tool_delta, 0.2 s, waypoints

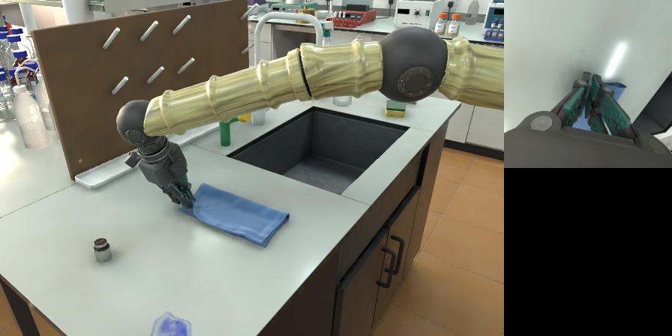R -173 495 778, 19 93 31, 51 -37 78, 2. Camera 1328, -1 48 88, 100 2 0

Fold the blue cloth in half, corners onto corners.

R501500500500500500525
